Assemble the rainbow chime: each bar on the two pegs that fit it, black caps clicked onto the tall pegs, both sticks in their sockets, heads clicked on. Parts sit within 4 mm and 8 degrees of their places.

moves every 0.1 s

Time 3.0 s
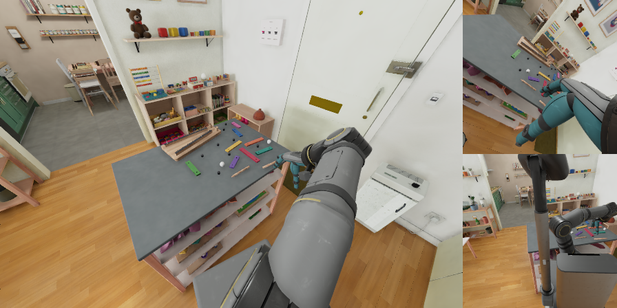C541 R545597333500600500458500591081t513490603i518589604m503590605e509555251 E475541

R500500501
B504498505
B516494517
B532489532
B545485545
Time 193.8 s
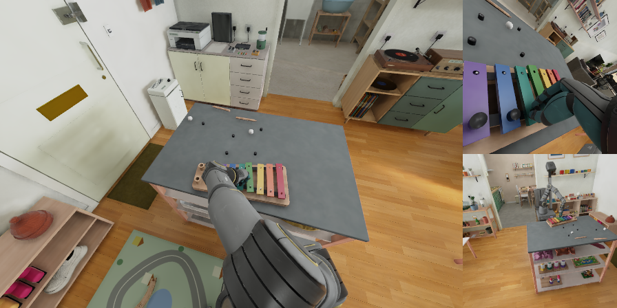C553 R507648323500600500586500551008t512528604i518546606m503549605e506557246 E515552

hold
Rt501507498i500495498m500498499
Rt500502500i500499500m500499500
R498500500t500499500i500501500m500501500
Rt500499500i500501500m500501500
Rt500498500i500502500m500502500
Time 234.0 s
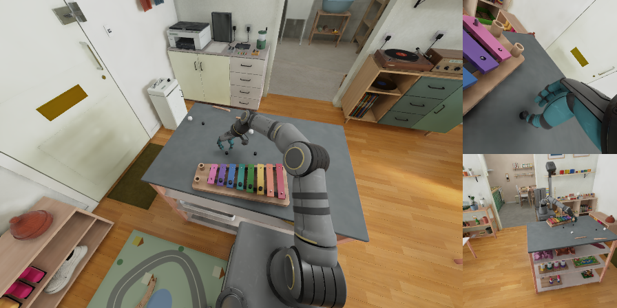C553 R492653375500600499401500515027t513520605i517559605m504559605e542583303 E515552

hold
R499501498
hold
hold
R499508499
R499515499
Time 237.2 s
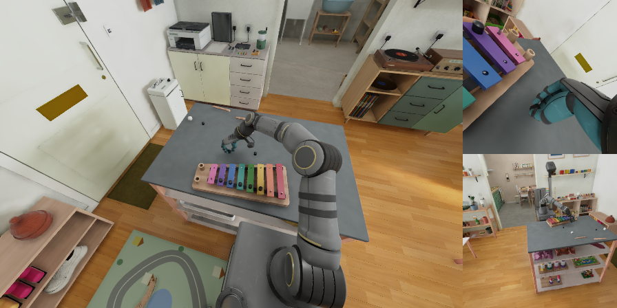C553 R498652368500600500400500506008t514530604i518552605m503551605e548577299 E515552

R540484446500483500500
R541487444499482500500
R541488444499481500500
R541488444499481500500
R541488444499481500500
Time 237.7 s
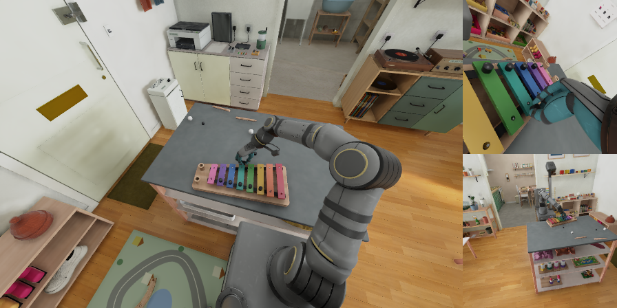C553 R515645345500600501402500480008t514530604i518552605m503551605e559563284 E515552

R542488444499482500500
R542488444499482500500
R541490444499483500500
R537496449499485500500
R531503456499488500500
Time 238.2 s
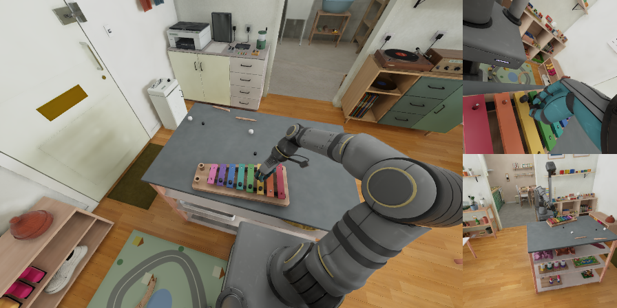C553 R533641322500600501410500456008t514530604i518552605m503551605e559554267 E515552

R521510470499491500500
R511513482
R503511492500497499500
R500506496
hold
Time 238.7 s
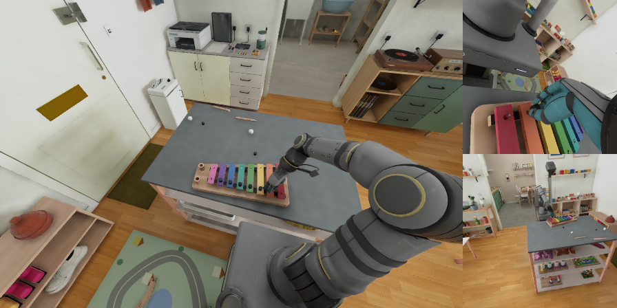C553 R539645314500600500414500448008t514530604i518552605m503551605e559552264 E515552

R498501499500500500500
R498500499
hold
R500501500
R501502501
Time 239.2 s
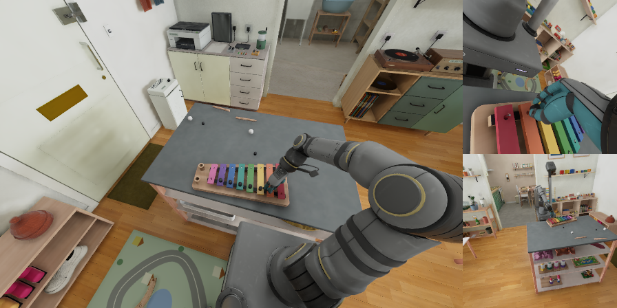C553 R539645314500600500414500448008t514530604i518552605m503551605e559552264 E515552

R501503501t499509497i499493498
R500503500
R499504499
R498505499
R498507499
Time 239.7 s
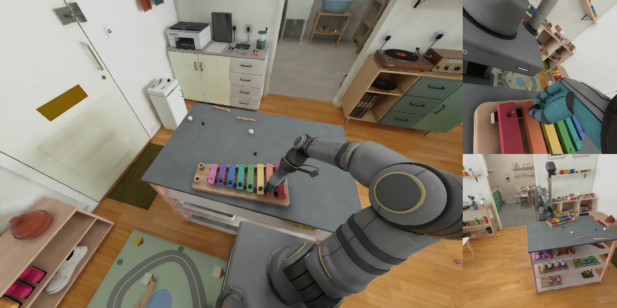C553 R540646314500600500414500449008t513530604i518551605m503551605e560553265 E515552

R498507499
R498507499
R498505499
hold
R499502499
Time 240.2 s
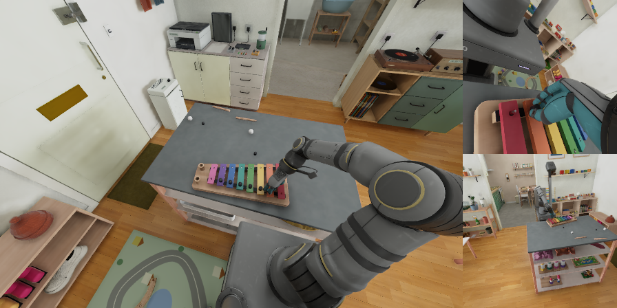C553 R540649314500600500414500449008t513530604i518551605m503551605e562554266 E515552

R499501499
hold
Rt500507497i500495498
Rt500503499i500498499m500498499
Rt500499500i500501500m500501500
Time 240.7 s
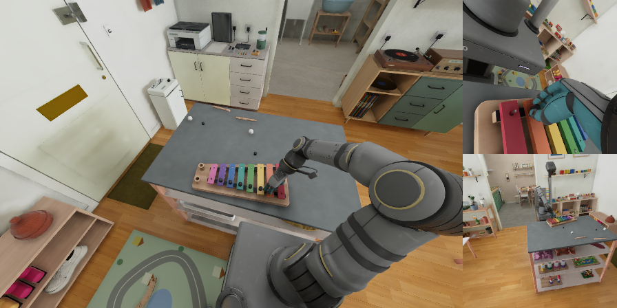C553 R540649314500600500414500449009t513530604i518552605m503551605e562554266 E515552

Rt500499500
Rt500498500i500501500m500502500
R498500499t500498500i500502500m500502500
Rt500498500i500502500m500502500
Rm500502500
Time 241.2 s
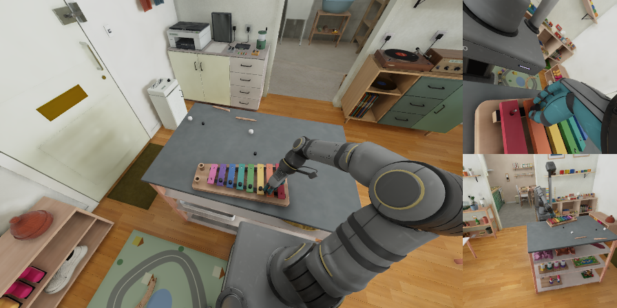C553 R540649314500600500414500449015t513527604i518555605m503554605e562554266 E515552

Rt500498500m500501500
R498499499t500498500i500499500
R498498499t500498500
R498495499
R497492498
R497491498
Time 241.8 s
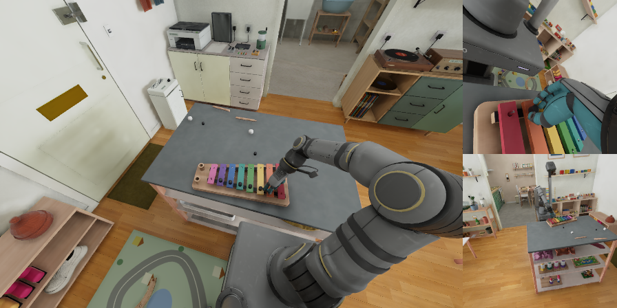C553 R540647314500600500414500448017t512525604i518554605m503555605e561554265 E515552

R497490498
R497493498
hold
hold
hold
Rt500504500i500496500m500495500
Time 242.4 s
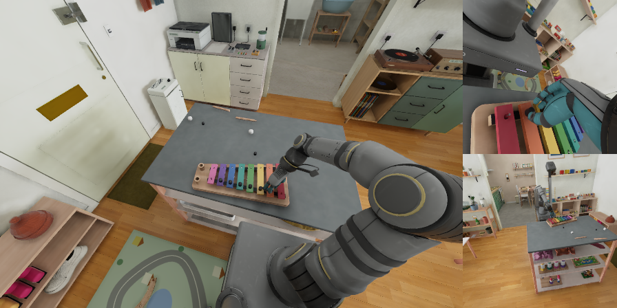C553 R539644314500600500414500448017t512525604i518554605m503555605e559552264 E515552

hold
Rt500504500i500495500m500495500
Rt500504500i500495500m500495500
hold
Rt500501500i500499500m500499500
Rt501506498i499496498m501497498
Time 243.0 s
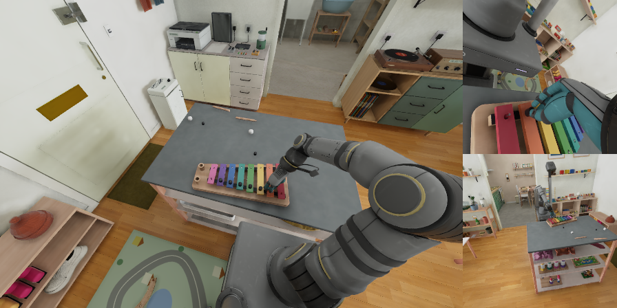C553 R539645314500600500414500449004t513531604i518547605m503547606e559553264 E515552

Rt500501500i500499500m500499500
R498502499t500504499i500497499m500498499
R498506499t501509497i500494498m500497499
R498510499t501513495i499491497m500496498
R499512499t500496501i500503501m500502501
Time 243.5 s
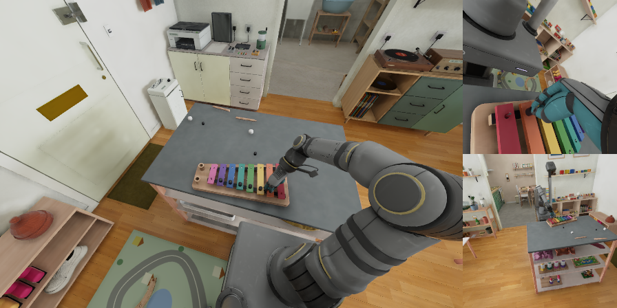C553 R539646314500600500414500449000t513536603i518544604m503544604e560553265 E515552

R499513499t500496502
R499513499t500495502m500503502
Rt500497501i500499499m500502501
Rt500501500i500495499m500500501
hold
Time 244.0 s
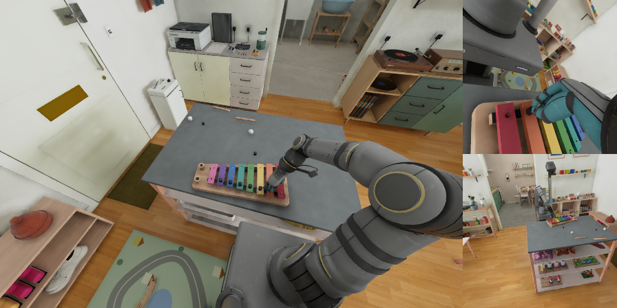C553 R539646315500600500414500449000t513536602i518546605m503545604e560553266 E515552

hold
R499505498t500500501i499497499m500501501
R499497500t500495501i500503499m500505501
R497488509499503500500t500487502i500510500m500511502
R495480521500507500500t500484502i500513500m500513501
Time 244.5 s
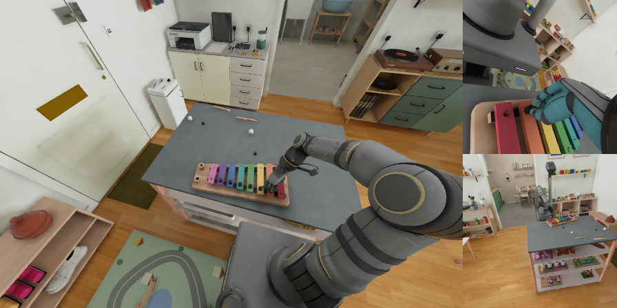C553 R539644316500600500413500450010t513529604i518551605m503552605e560553265 E515552

R493483538500513500500t500488501
R491493553500518500500m500505500
R489504562500521500500
R488509565500522500500
R488512566501523500500
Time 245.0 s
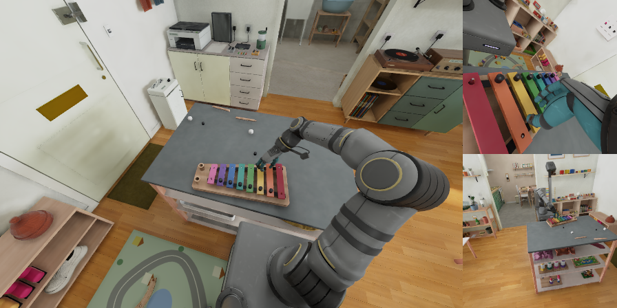C553 R536642340500600499403500475026t513520604i518559605m503559605e564560276 E515552

R489513566501524500500
R489514566501524500500
R489515564501522500500
R489517557501519500500
R491519547501516500500
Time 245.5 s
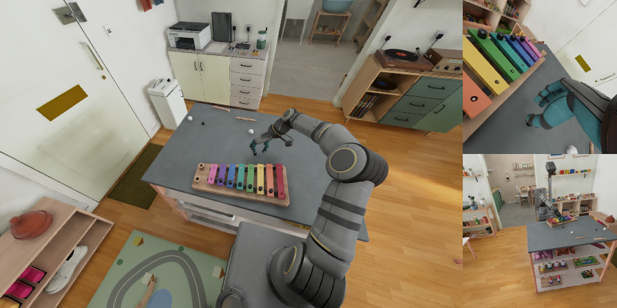C553 R532648367499600499400499507026t513520604i518559605m503559605e564574292 E515552

R494520531501511499500
R496519517501507499500
R497513506
hold
hold
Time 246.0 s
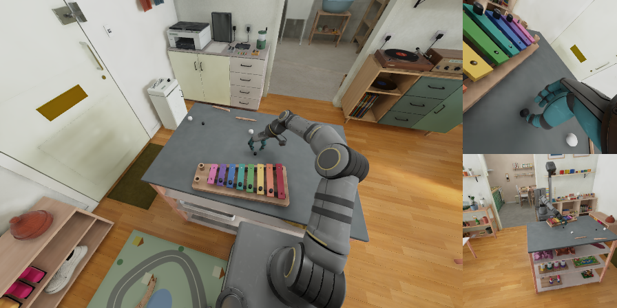C553 R531654374500600499401500515026t513520604i518559605m503559605e562580298 E515552

hold
hold
R497507498
R495515498501501500500
R495520497
R496520498
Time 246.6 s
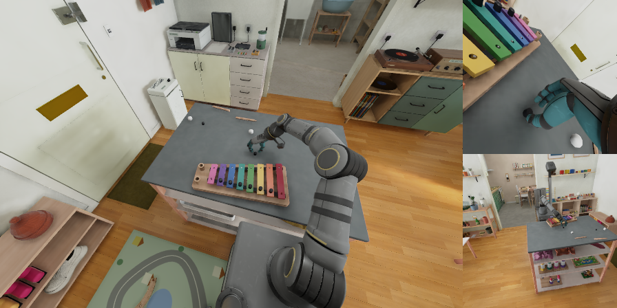C553 R530658373500600500401500516026t513520604i518559605m503559605e562581298 E515552

R498517498
R498514498
R498509498
hold
hold
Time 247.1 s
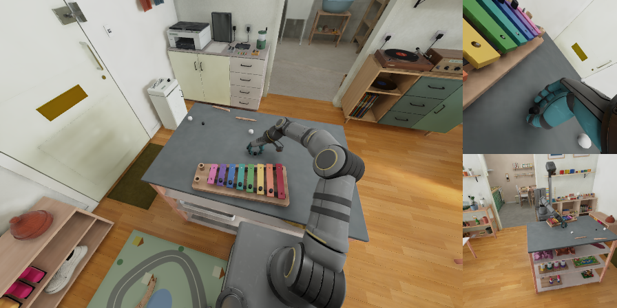C553 R530663373500600500401500516026t513520604i518559605m503559605e562584299 E515552

hold
Rt500503500i500498500m500497500
Rt500506500i500496500m500495500
Rm500495500
Rt500505500i500496500m500495500
Rt500504500i500496500m500495500
Rt500504500i500496500m500495500
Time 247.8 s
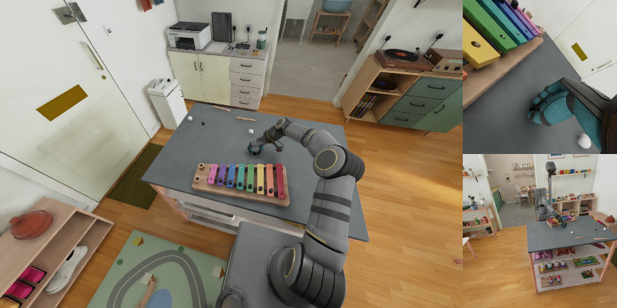C553 R530663373500600500401500516013t513527605i518553605m503552605e562584299 E515552

Rt500504500i500496500m500495500
Rt499500500i500496500m500500499
Ri500495500
Rt500505498i500499499m500497499
Rt501511497i500498498m500495499
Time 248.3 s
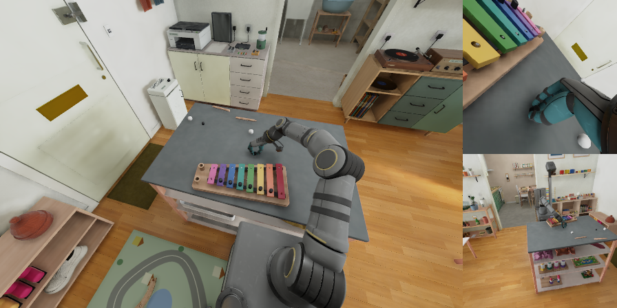C553 R530663374500600500401500516011t512527605i518549605m503550605e562584299 E515552

Rt501509498i500499499
R499499498t501508498i500497499
R499491497500499500500t500508498i500496499
R500481494500497500500
R504470482500493500500m501495498
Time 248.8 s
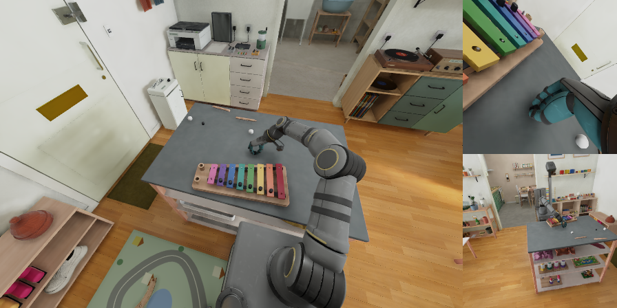C553 R530660373500600500401500515008t513529605i518550605m503550606e562582298 E515552

R509466467500488500500
R514468452500484500500
R517475442500481500500t500509497i499495499
R519481436500480500500t501510497m500494498
R520484433499479500500t501511496i499494498
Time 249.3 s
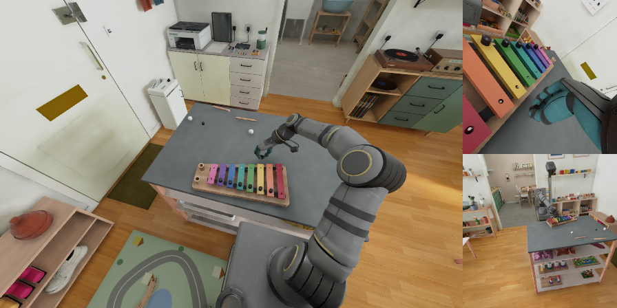C553 R536648354500600501400500492008t513529605i518550605m503550606e567568286 E515552

R520485432499478500500e505476466
R519486432499478500500m501494497
R519486433499479500500
R519488434499480500500
R518493439499482500500
